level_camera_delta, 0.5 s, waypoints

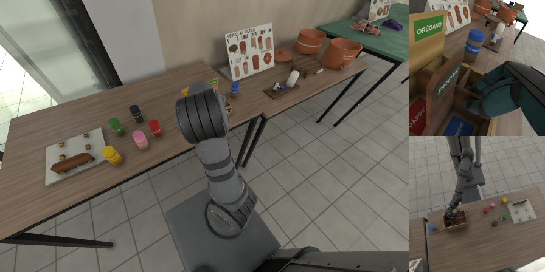R 59 536 601, -20 90 39, 87 -2 49, 3, tips 14 31 104, 18 46 105, 7 47 105. Base. Camera 594, 0 80 60, 100 0 0

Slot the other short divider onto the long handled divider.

R500500500500500500530t499485500i500516500m498515500 B500500500
